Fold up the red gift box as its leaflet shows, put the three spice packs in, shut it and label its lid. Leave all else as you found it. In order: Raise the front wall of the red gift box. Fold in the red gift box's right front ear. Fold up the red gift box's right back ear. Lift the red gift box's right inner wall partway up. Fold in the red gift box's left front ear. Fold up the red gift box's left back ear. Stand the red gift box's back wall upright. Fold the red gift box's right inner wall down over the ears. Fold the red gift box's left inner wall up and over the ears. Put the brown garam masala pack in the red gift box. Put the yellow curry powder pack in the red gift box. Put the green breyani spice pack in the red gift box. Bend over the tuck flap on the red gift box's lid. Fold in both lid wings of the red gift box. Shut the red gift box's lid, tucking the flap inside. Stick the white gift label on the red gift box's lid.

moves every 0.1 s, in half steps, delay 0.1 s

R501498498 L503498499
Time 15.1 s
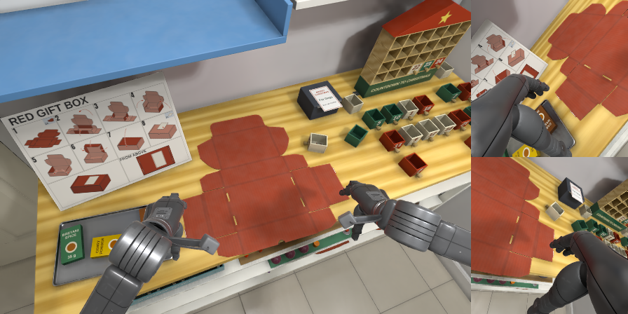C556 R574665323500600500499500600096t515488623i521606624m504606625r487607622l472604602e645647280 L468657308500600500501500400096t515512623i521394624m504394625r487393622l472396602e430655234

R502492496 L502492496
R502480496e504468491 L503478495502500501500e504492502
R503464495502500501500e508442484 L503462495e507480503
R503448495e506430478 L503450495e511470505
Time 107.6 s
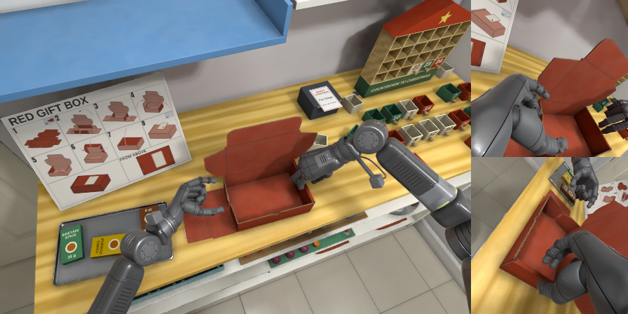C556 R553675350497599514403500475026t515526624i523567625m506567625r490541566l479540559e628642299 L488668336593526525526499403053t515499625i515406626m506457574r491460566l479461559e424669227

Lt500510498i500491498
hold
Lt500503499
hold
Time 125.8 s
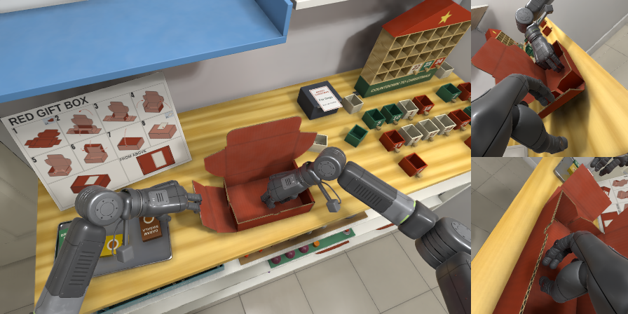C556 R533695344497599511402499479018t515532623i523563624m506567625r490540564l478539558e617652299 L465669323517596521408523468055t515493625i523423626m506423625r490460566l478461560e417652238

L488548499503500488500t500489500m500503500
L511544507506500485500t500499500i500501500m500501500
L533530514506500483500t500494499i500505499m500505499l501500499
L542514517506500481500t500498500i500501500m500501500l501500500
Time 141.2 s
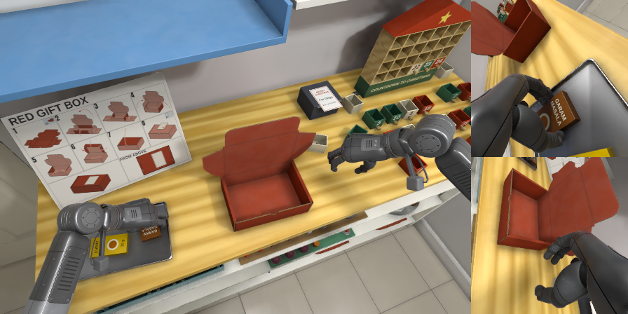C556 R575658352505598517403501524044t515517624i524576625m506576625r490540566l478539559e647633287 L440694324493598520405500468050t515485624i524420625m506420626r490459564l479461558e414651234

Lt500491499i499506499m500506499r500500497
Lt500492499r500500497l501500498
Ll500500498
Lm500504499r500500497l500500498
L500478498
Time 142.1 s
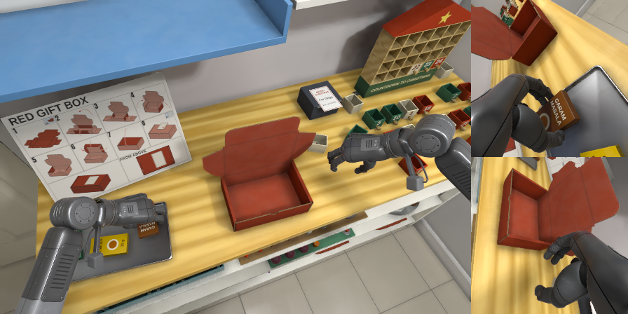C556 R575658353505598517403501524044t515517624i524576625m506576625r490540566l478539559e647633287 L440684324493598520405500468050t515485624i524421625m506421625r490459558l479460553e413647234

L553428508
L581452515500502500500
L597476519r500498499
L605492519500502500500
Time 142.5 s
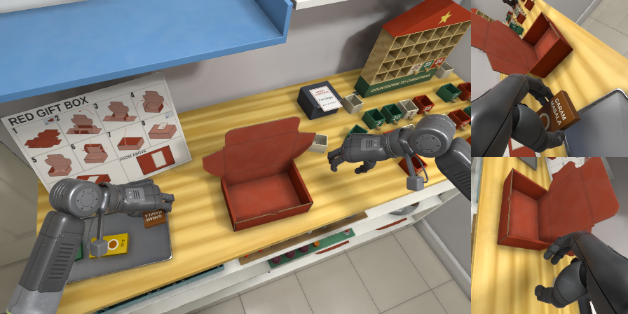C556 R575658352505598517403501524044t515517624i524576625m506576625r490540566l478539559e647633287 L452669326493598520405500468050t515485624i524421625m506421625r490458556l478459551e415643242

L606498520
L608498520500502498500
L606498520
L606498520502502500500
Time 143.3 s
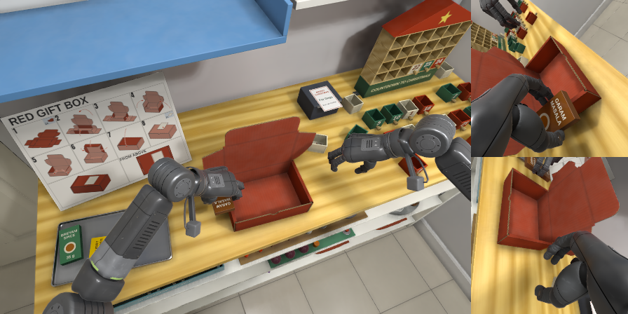C556 R576658353505598517403501524044t515517624i524576625m506576625r490540566l478539559e647633287 L497669336494598520404500470050t515485624i524421625m506421625r490457555l478459551e435646264

L604498521500502500500
L602498525502502500500
L601498533
L593508536
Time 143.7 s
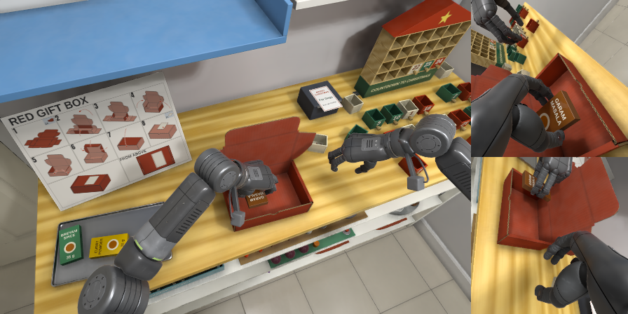C556 R576658353505598517403500524044t515517624i524576625m506576625r490540566l478539559e647633287 L519670341494598520404500472050t515485624i524421625m506421625r490457555l478459551e451645275

L579524535
L554546526
L523566513
L504576502
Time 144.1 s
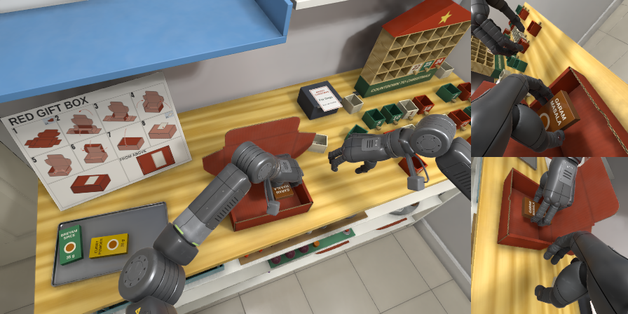C556 R576658353505598517403500524044t515517624i524576625m506576625r490540566l478539559e647633287 L534677348494598520404500472050t515485624i524421625m506421625r490457555l478459551e463647278

L496576500
L496564498
L498548498
L498530498
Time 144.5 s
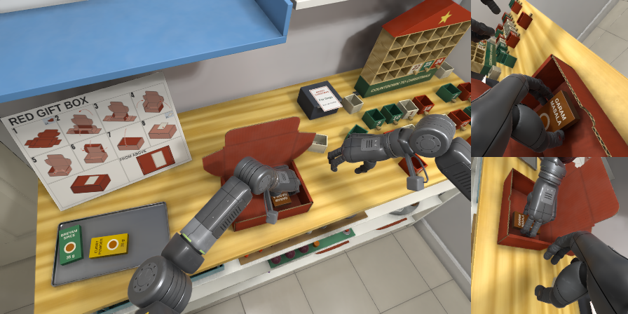C556 R576658353505598517403500524044t515517624i524576625m506576625r490540566l478539559e647633287 L534692348494598520404500472050t515485624i524421625m506421625r490457555l478459551e464654275

hold
hold
hold
hold
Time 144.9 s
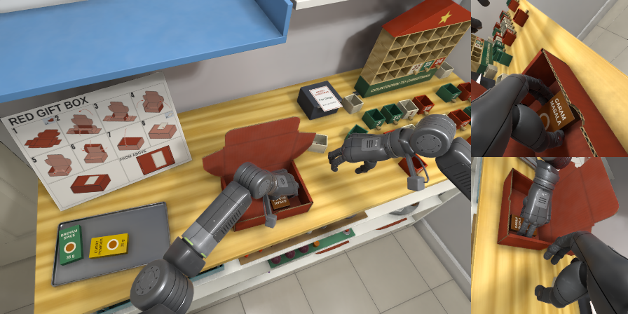C556 R576658353505598517403500524044t515517624i524576625m506576625r490540566l478539559e647633287 L534694348494598520404500472052t515486624i524420625m506420625r490457555l478459551e464654275

hold
Lt500493500i500503500m500503500
Lt500498500i500501500m500501500
Lt500501500i500499500m500499500
Lt500501500i500499500m500499500
Lt500502500i500498500m500498500
Lt500502500i500498500m500498500
Lt500505500i500495500m500495500r500501501l500501501
Li500495500m500496500r500501502l501502503
L500498498i500495500r500501505l501502505
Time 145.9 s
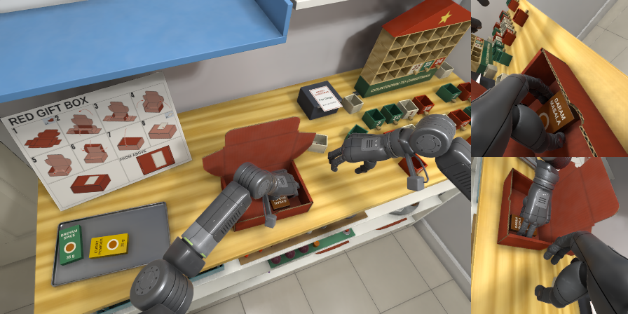C556 R576658353505598517403500524044t515517624i524576625m506576625r490540566l478539559e647633288 L534694348494598520404500472059t515490624i524416625m506416625r490457556l478459551e464654275

Li500498500r500503505
Lr500502506
Lr500500504l500500502
L498496498i500501500r500499503
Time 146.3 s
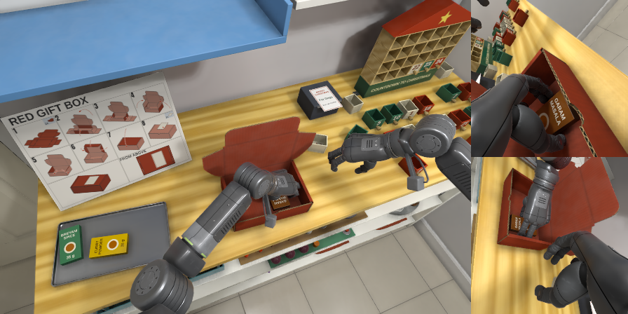C556 R576658353505598517403500524044t515517624i524576625m506576625r490540566l478539559e647633287 L534694349494598520404500472063t515492624i524413625m506414625r490460563l479461556e464655275

L498484498r500500502l500500502e497486506
L498464498l500500502
L498428498r500500501
L496402496l500500501
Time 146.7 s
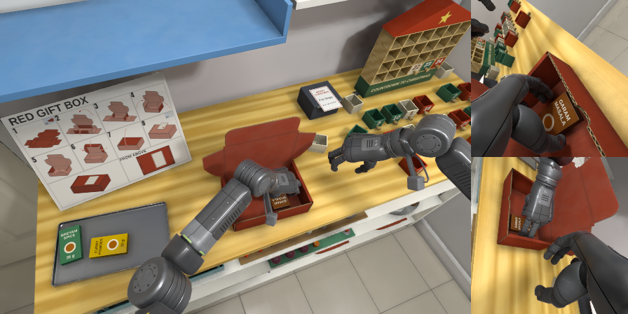C556 R576658353505598517403500524044t515517624i524576625m506576625r490540566l478539559e647633287 L534687348494598520404500472063t515492624i524414625m506414625r490460565l478461559e463651276

L481394490500494500500
L458406481500484500500
L426438474500474500500
L403472467498466500500
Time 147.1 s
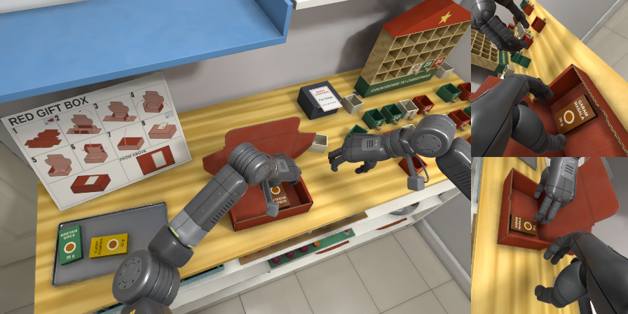C556 R576658353505598517403500524044t515517624i524576625m506576625r490540566l478539559e647633287 L529670346493598520406500465063t515492624i524414625m506414625r490459566l478461559e458645278

L391492464498462500500
L393496462500462500500
L393498462500462500500
L393496464500462500500e426500444
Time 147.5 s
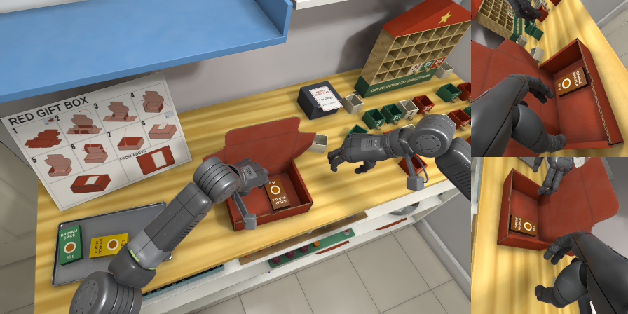C556 R576658353505598517403500524044t515517624i524576625m506576625r490540566l478539559e647633287 L504668338488598517421501438063t515492624i524414625m506414625r490459566l478461559e437647266

L393496464498462500500
L391496464498462502500
L391498464500462502500
L391498464500462500500
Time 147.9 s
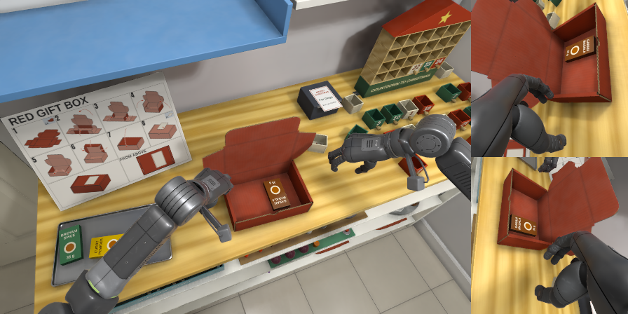C556 R576658353505598517403500524044t515517624i524576625m506576625r490540566l478539559e647633287 L481668331483598513441500419063t515492624i524414625m506414625r490459566l478461559e424647253

L391498462500460500500
L391496464500460500500
R498498498 L393496464500462500500
L393498464498462500500
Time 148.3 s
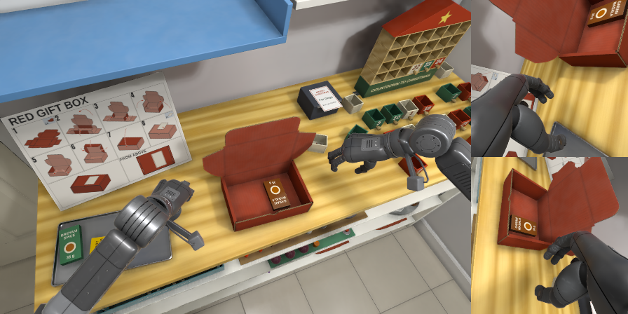C556 R576658352505598517403500524044t515517624i524576625m506576625r490540566l478539559e647633287 L458667323481598508466501406063t515492624i524414625m506414625r490459566l478461559e414645238

L393502464498462502500
L395510464500462502500
L395518464500462500500
L397528465500464500500e477478435
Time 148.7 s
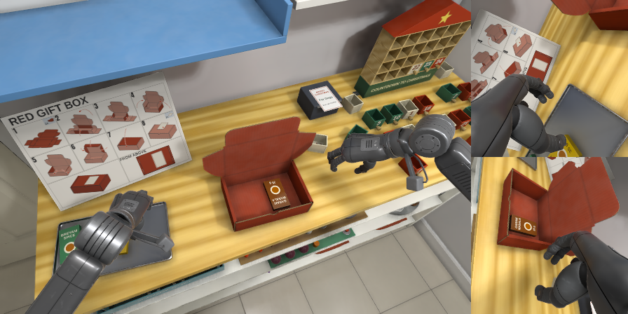C556 R575658353505598517403500524044t515517624i524576625m506576625r490540566l478539559e647633287 L436670316480598501494500400063t515492624i524414625m506414625r490459566l478461559e407641224

L399534467500464502500e480478440
L405534469500466502500
L440520479500478500500
L477506491
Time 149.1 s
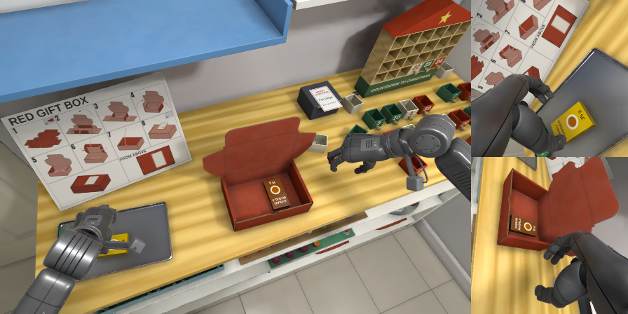C556 R575658352505598517403501524044t515517624i524576625m506576625r490540566l478539559e647633287 L418676310480598497516500401063t515492624i524414625m506414625r490459566l478461559e404637214

hold
hold
hold
L502498498
